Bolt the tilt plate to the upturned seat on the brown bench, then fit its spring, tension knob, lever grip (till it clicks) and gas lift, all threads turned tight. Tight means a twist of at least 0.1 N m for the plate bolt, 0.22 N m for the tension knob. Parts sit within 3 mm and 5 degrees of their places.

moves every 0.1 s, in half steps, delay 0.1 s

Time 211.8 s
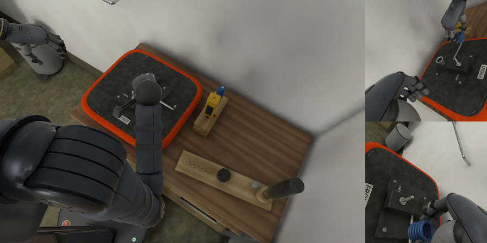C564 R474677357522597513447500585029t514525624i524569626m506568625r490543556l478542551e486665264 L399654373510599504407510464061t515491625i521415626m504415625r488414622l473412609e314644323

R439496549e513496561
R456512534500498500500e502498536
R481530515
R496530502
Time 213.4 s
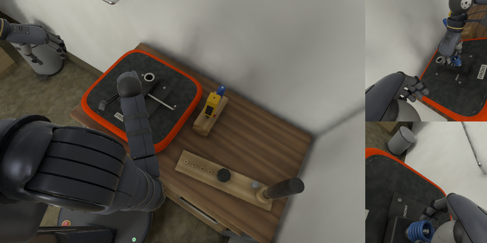C564 R462694366521597514445500583029t514525624i524569626m506568625r490543556l478542551e486665267 L399654373510599504407510464061t515491625i521415626m504415625r488414622l473412609e314644323

R502510500
hold
hold
hold
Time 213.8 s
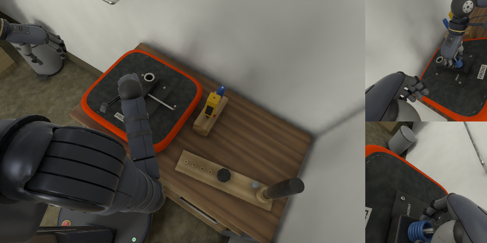C564 R462696366521597514445500583029t514525624i524569626m506568625r490543556l478542551e486665266 L399654373510599504407510464061t515491625i521415626m504415625r488414622l473412609e314644323

R500500500t501505499i500496499m500498499
Rt500499500i500499500m500499500
Rt500499500i500502500m500502500
Rt500498500i500503500m500503500
Rt500497500i500504500m500504500
Rt500492500i500507500m500508500r500499502l500499501
Rt500490500i500509500m500510500r500499504l501497503
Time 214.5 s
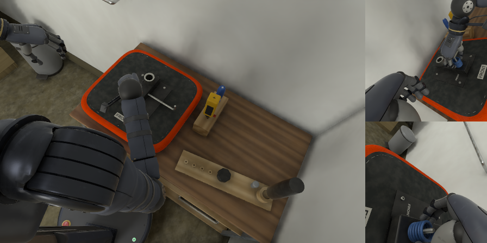C564 R462697366521597514445500583036t514521624i524573626m506572625r490543556l478542551e486665266 L399654373510599504407510464061t515491625i521415626m504415625r488414622l473412609e314644323

Rt501492500l500499504
Rr500499506l500499503
Rm501501500r500499505l500499506
Rr500499505
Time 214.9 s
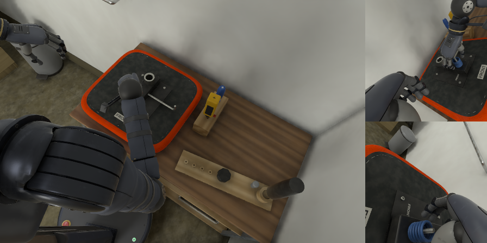C564 R462697366521597514445500583053t515513624i524581626m506581625r490541561l478540554e486665266 L399654373510599504407510464061t515491625i521415626m504415625r488414622l473412609e314644323

Rr500500502
R500486500r500500502l501500501
R500460500
R510440491t500493500i500507500m500507500
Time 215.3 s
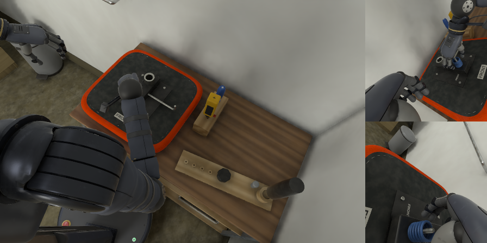C564 R462695366521597514445500583054t515512624i524581626m507581625r490541565l478539559e486665266 L399654373510599504407510464061t515491625i521415626m504415625r488414622l473412609e314644323

R525432479498500502500
R546438463498500504500e533492484
R565458448498500504500t500498500e544488462
R575476440496500506500e553480443
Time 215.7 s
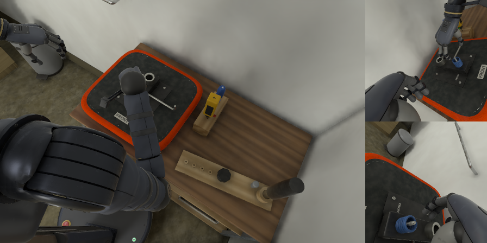C564 R469681360520597514445499583067t515506624i524588626m507588625r490541566l479539559e494663263 L399654373510599504407510464061t515491625i521415626m504415625r488414622l473412609e314644323

R579486438496500506500e555474435
R581494435496500504500e550470429
R581498435494500504500e544466427
R581500435494500504500e538460428
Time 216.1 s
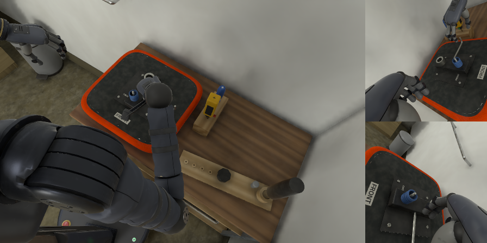C564 R486678346516598511445499583067t515505624i524588626m507588625r490540566l479539559e505657247 L399654373510599504407510464061t515491625i521415626m504415625r488414622l473412609e314644323

R581502437496500504500e532458426
R579506438496500504500e524458431
R579510438496500504500e516460435
R579516438496500506500e509464441
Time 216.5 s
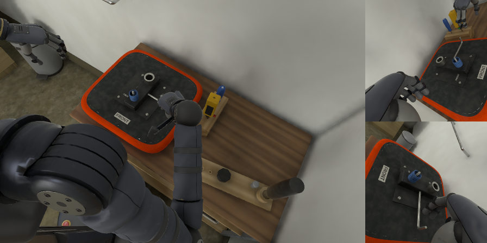C564 R502678334512599509445499583067t515505624i524588626m507588625r490540566l479539559e509650235 L399654373510599504407510464061t515491625i521415626m504415625r488414622l473412609e314644323

R579522438496500506500e503468450
R579526438496500504500e500472458
R577532440494500504500e500476466
R573538440494500504500e501482476
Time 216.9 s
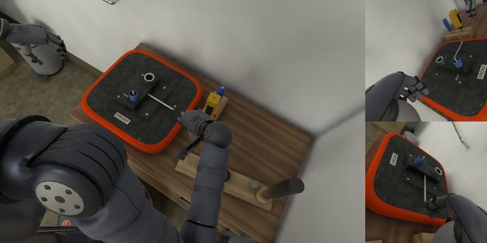C564 R519683320508599507444499583067t515505624i524588626m507588625r490540566l479539559e510643223 L399654373510599504407510464061t515491625i521415626m504415625r488414622l473412609e314644323

R571544442496500504500e499488484
R571548444496500504500
R571550444496500504500
R569550444496500504500
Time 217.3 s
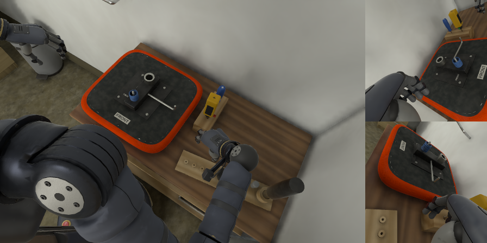C564 R537694305503600504444499583067t515505624i524588626m507588625r490540566l479539559e510639219 L399654373510599504407510464061t515491625i521415626m504415625r488414622l473412609e314644323

R567552446496500504500
R559546453496500502500
R546534463496500502500
R529520478
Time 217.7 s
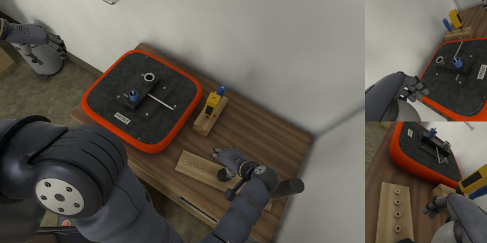C564 R549703295500600502445499583067t515505624i524588626m507588625r490540566l479539559e513639221 L399654373510599504407510464061t515491625i521415626m504415625r488414622l473412609e314644323

R512508491
hold
hold
R500520498
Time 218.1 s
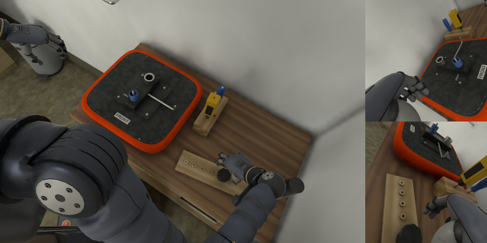C564 R553706292500600501444499583067t515505624i524588626m507588625r490540566l479539559e514639222 L399654373510599504407510464061t515491625i521415626m504415625r488414622l473412609e314644323

R500540498498500500500
R500546500
R500542500
R498534500
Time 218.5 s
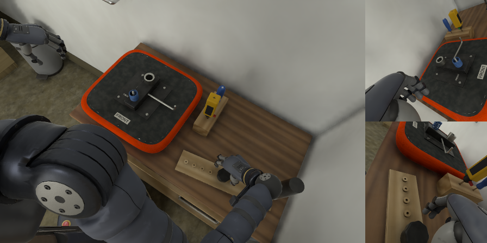C564 R553714291499600500444500583067t515505624i524588626m507588625r490540566l479539559e514642226 L399654373510599504407510464061t515491625i521415626m504415625r488414622l473412609e314644323

R498522500
R500510498
hold
R500500500
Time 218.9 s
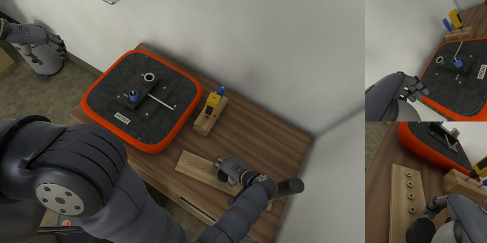C564 R553718291500600500444500583067t515505624i524588626m507588625r490540566l479539559e513643227 L399654373510599504407510464061t515491625i521415626m504415625r488414622l473412609e314644323

Rt500504500i500497500m500496500
Rt500512500i500489500m500488500
hold
Rt500501500i500500499m500499500
Rt500506499i500499499m500498499r500500499l500500499
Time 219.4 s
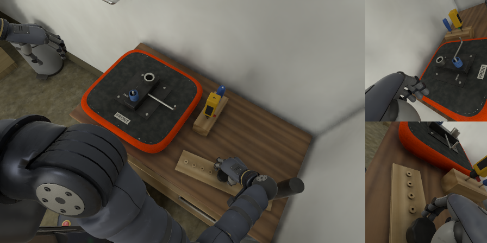C564 R553718291500600500444500583049t515514625i524578626m507578625r490540566l479539559e513643227 L399654373510599504407510464061t515491625i521415626m504415625r488414622l473412609e314644323

Rt501512498i499496499m499495498r500500497l500500498
Rt501518497i499491499m499491498l501500497
Rm500491499r500500497
Rt500516498i499491500m500489499r500500497l501501497
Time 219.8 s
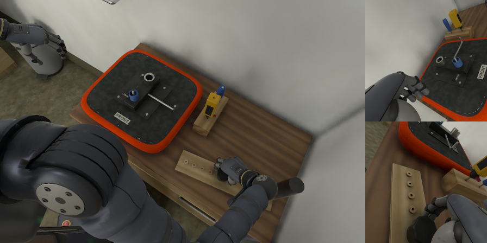C564 R553718291500600500444500583046t515517624i523579625m506579625r490540564l479539557e513643227 L399654373510599504407510464061t515491625i521415626m504415625r488414622l473412609e314644323

Rr500500497
Rm500490498r500500497l500500498
R500496500t501517497r500500497l500500498
R500472500
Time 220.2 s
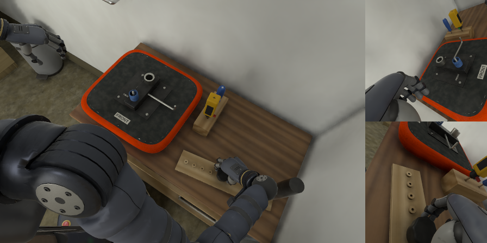C564 R553718291500600500444500583046t515516624i523577626m506578626r490540560l479539554e513643227 L399654373510599504407510464061t515491625i521415626m504415625r488414622l473412609e314644323

R498444502500498500500i500493499r500501497l500501498
R481430515500494500500
R460432532500486500500
R441444549500480500500
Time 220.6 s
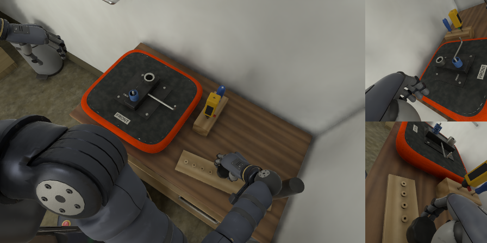C564 R550706294500600500442500581046t515516624i524577626m506578626r490541557l479540552e514640223 L399654373509599504407510464061t515491625i521415626m504415625r488414622l473412609e314644323

R425456562500476500500r499501499l500501499
R422458566500474500500
R421458564500474500500
R421460564500474502500
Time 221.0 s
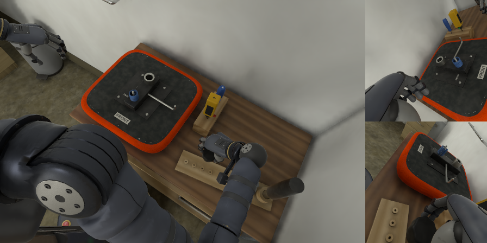C564 R534696307501600499428501569046t515516624i524577626m506578626r490542556l478541551e517638224 L399654373509599504407510464061t515491625i521415626m504415625r488414622l473412609e314644323

R421460564500474502500
R421460564502474502500
R421460564502474502500
R422460566500474502500
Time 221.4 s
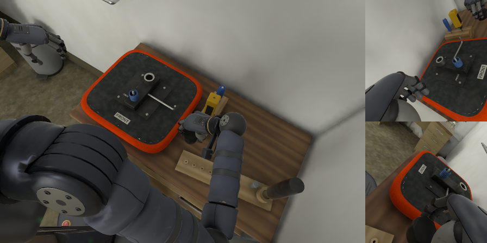C564 R514686323500600500414500551046t515516624i524577626m506578626r490542556l478541551e524639237 L399654373509599504407510464061t515491625i521415626m504415625r488414622l473412609e314644323

R421458564500474500500
R421458564500474500500
R419460565500474502500e499522596
R421460564502474502500e488524603
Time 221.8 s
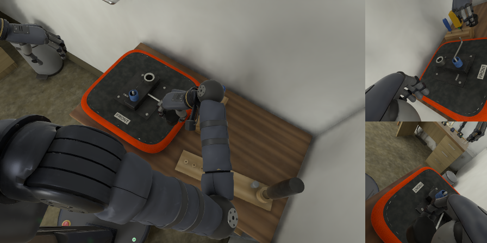C564 R499678336501600499406501535046t515516624i524577626m506578626r490542556l478541551e527641251 L399654373509599504407510464061t515491625i521415626m504415625r488414622l473412609e314644323

R421458564502474502500e482520607
R420458567500474502500e474514612
R420458567500474502500e466508612
R421458564500474500500e460502610
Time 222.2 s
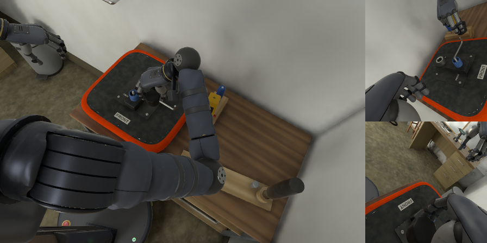C564 R482669350500600499401500515046t515516624i524577626m506578626r490542556l478541551e524645275 L399654373509599504407510464061t515491625i521415626m504415625r488414622l473412609e314644323

R423462562502476500500
R429472558502478500500
R439486549500480502500e468484574
R463512528500488502500e492484536
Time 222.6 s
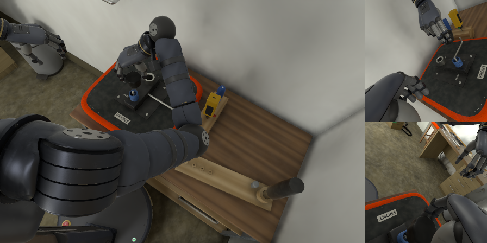C564 R465663364500600500400500497046t515516624i524577626m506578626r490542556l478541551e514644298 L399654373509599504407510464061t515491625i521415626m504415625r488414622l473412609e314644323

R488532509e504496502
R502526500
hold
hold
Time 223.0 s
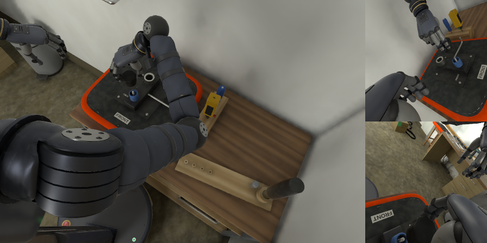C564 R462667366500600499400500493046t515516624i524577626m506578626r490542556l478541551e513643303 L399654373510599504407510464061t515491625i521415626m504415625r488414622l473412609e314644323

hold
R498518500
R498538500
R498546498
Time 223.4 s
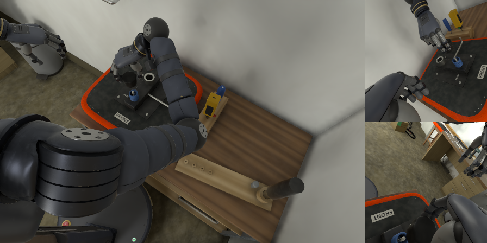C564 R462671366500600499400500494046t515516624i524577626m506578626r490542556l478541551e513644301 L399654373510599504407510464061t515491625i521415626m504415625r488414622l473412609e314644323

R500546498
R498542500
R498536500t502516498i498493499r500501499
R500526500502500500500
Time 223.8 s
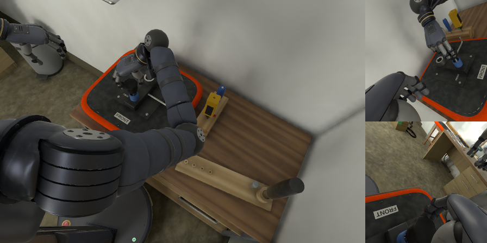C564 R462680366500600499400500494046t515516624i524577626m506578626r490542556l478541551e512646300 L399654373510599504407510464061t515491625i521415626m504415625r488414622l473412609e314644323

R500520500
R500516500
R500512500
hold
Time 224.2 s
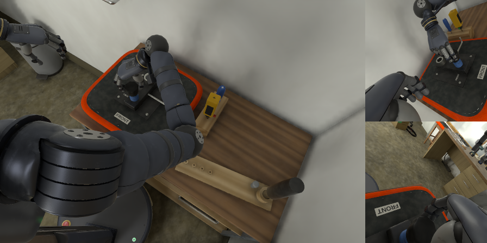C564 R462684366500600500400500493046t516516625i523577626m506577625r490543556l478541551e511647298 L399654373510599504407510464061t515491625i521415626m504415625r488414622l473412609e314644323

R498502500t499516497m500492498
hold
Rt499518497i500493499
R500502500500506500500
R500502500500542500500
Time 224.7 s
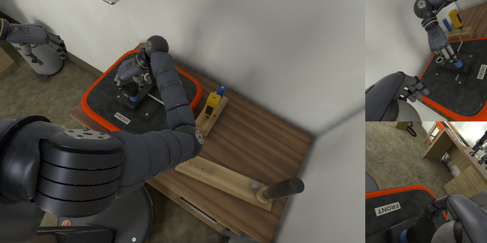C564 R462684366500600500400500494046t516516625i523577625m506577625r490543556l478541551e511647298 L399654373510599504407510464061t515491625i521415626m504415625r488414622l473412609e314644323

R498502500500582500500
R498502500500600500500e494536420
R498502500500604500500
R498502500500604500500e458542428
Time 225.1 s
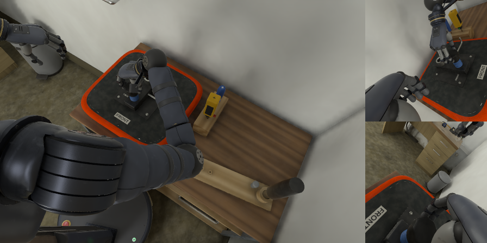C564 R462684366500600500414500551046t514516624i524577625m506577625r490543556l478541551e511652287 L399654372510599504407510464061t515491625i521415626m504415625r488414622l473412609e314644323

R498502500500604500500
R498502500500604500500t503518497m500491498
R498502500500604500500e394544464
R498502500500604498500t504517498e397532482
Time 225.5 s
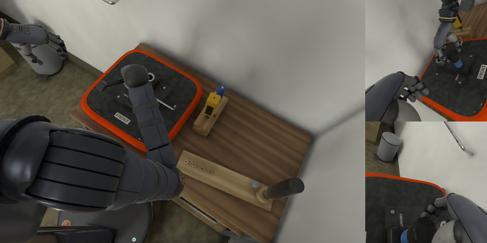C564 R462684366499600500484500599046t513516624i524577625m507577625r490543556l478541551e492663272 L399654373509599504407510464061t515491625i521415626m504415625r488414622l473412609e314644323

R498502500500604498500e439514511
R498504500500604500500e478500539
R498504500500604500500t503512498i499495499m500493498e483494561
R500502500500604500500t501504500i500498500m500498500e447496561
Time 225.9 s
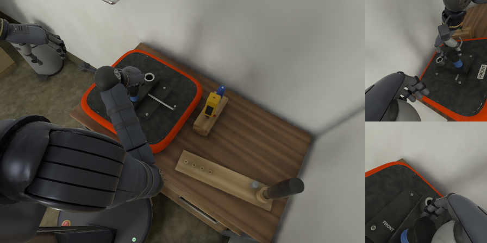C564 R462684366499600500558500582046t513516625i524577625m507578625r490543556l478541551e484664279 L399654373509599504407510464061t515491625i521415626m504415625r488414622l473412609e314644323

R498502500498590498500t500499500i500501500m500501500
R498502500498516498500t499498500i500502500m500502500
R500502500500434500500t500497500i500503500m500503500e573496474
R504502498500398500500t500495500i500504500m500503500
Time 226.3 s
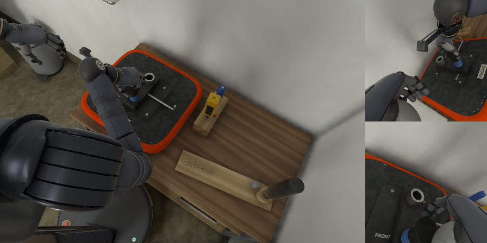C564 R461685367500600500567500574051t513514625i524579625m506581625r490543556l478541551e482664282 L398654373510599504407511464061t515491625i521415626m504415625r488414622l473412609e314644323

R506500496500390500500t501495500i500505500m500505500r500500503l500500503
R502498498500390502500m500502500r500499504l500499503e627456483
R498498502500390502500t502499500m500501500r500498507l501498506
R496498502500390502500r500499504l500499504
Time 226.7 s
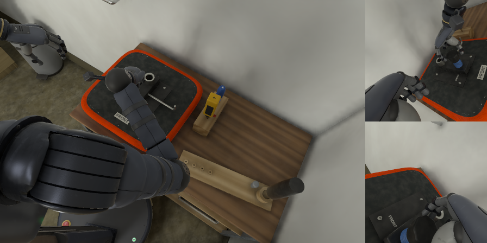C564 R462685366501600500502500600059t514509625i524584625m506584625r490542559l478541553e502659278 L399654372510599504407510464061t515491625i521415626m504415625r488414622l473412609e314644323

R500498500500390502500r500501504l500500503
R504498500500392502500r500500502l500500502
R504498502500394502500r500500502
R502498502500394502500e513462561
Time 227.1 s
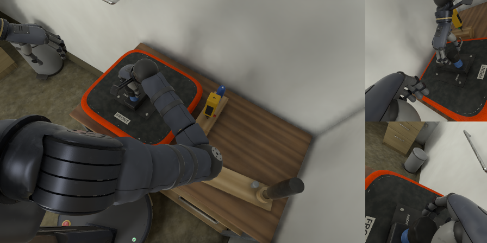C564 R462685366501600500421501561059t515510625i524584625m506584625r490541564l478540558e524641287 L399654373509599504407510464061t515491625i521415626m504415625r488414622l473412609e314644323

R500498502500392502500r500499501l501500501
R498498502498390502500r500499501
R498498502498388502500t500503500i500496500m500497500r500499502l501499501
R498498500500388502500t500505500i500495500m500495500
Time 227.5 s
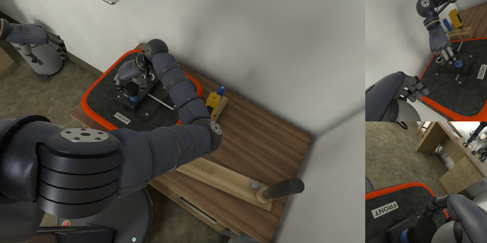C564 R462685366501600500400501494059t515510625i524584625m506584625r490540565l479540559e522637299 L399654373510599504407510464061t515491625i521415626m504415625r488414622l473412609e314644323

R500496500500400500500i500495500m500495500
R500496502500474500500t500504500i500495500m500495500
R500500500500560498500t500501500i500499500m500499500
R504502496498602498500t500506499i499498500m500498499r500500499l500500499
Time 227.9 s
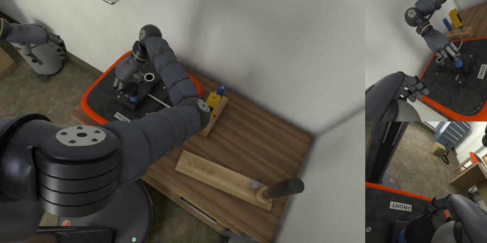C564 R461685367500600500410500456049t515513625i524578625m506578625r490540566l479539559e515634312 L399655373510599504407510464061t515491625i521415626m504415625r488414622l473412609e314644323

R504500496500610500500t502513498i499495499m500496498r500500497l500500498
R500498498502608500500t502517497i499492499m500493498l501500497
R498498500500606502500t502515498r500500497
R496498500500606502500t502516498i499489499m500490498r500500497l501501497e494540424
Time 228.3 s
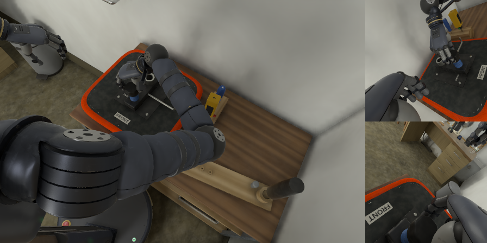C564 R462685366501600500406501534047t514516624i524578625m506578625r490540564l479539557e523638295 L399654373510599504407510464061t515491625i521415626m504415625r488414622l473412609e314644323

R496498500502606500500r500500497e466558430
R498498500502608500500r500500497l500500498
R498498500502610500500i499491499r500500497l500500498
R498498500502612500500
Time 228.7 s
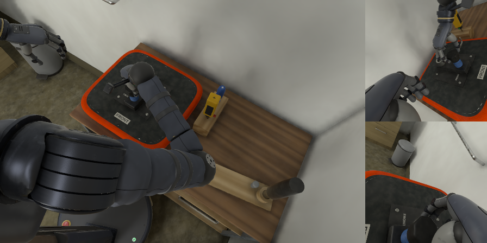C564 R462685366500600499459501591046t513516624i524577625m507577625r490540560l479539554e518649281 L399654373510599504407510464061t515491625i521415626m504415625r488414622l473412609e314644323

R498498500502612500500t504517497r500501497l500501498
R498498500500612498500
R498500500500614498500t504516498i499492499m499492499e377538525
R498498500500614498500t501507499i500496499m500496499r500500501
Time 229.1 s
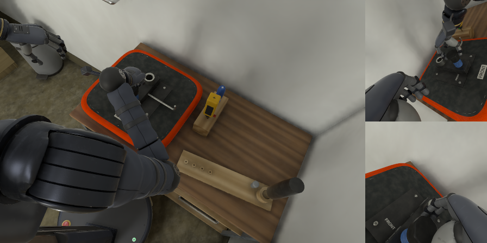C564 R462685366499600500550501587046t514516624i524577626m506577625r490541557l479540552e489663279 L399654373509599504407510464061t515491625i521415626m504415625r488414622l473412609e314644323

R498498500500610498500t499499500i500500499m500501500r500499501l500499501e386510546
R498498500500578498500t499498500i500501500m500502500
R498498500500534498500t500497500i500503500m500503500
Rt500496500i500503501m500502500
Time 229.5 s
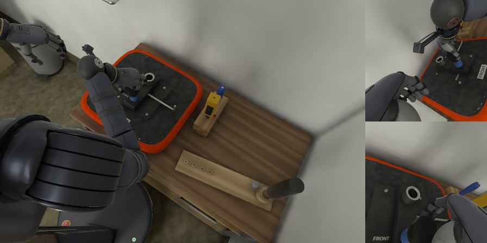C564 R462685366500600500588500547051t513514624i524580625m506580625r491540558l478539553e473664286 L399654373510599504407510464061t515491625i521415626m504415625r488414622l473412609e314644323

Rt500497500i500502500
Ri500502500r500500502l500500501
R500500502500468500500t501500500l500500503
R500500502500422500500t502500500i499500500r500501505
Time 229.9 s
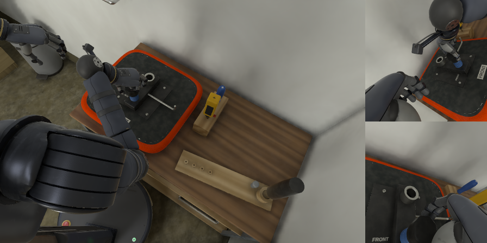C564 R462685367500600500583500555055t513511624i524582626m506581625r491540560l478539554e475664285 L399654373510599504407510464061t515491625i521415626m504415625r488414622l473412609e314644323

R502500498500396500500t502501500l501499503e614488460
R502500496500390502500l501499503
R502500498500390502500r499500502l500500502
R500498500502390502500r499500502l500500502e624446493
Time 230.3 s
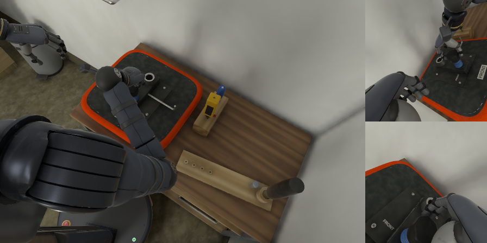C564 R462685366501600499528501596055t515512624i523582626m506581625r491540564l479538558e494662279 L399654372510599504407510464061t515491625i521415626m504415625r488414622l473412609e314644323

R498498500500388502500
R500498500500390502500l500500501
R502498500500392502500r500500501
R502498502500394502500
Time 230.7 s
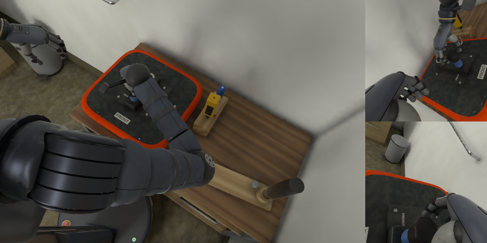C564 R462685366501600500439501580054t515512624i523582626m506581625r490540566l478538559e522645283 L399654373510599504407510464061t515491625i521415626m504415625r488414622l473412609e314644323

R502498502500396504500e521458557
R500498502500396504500
R498498502500394502500
R498498502500390500500
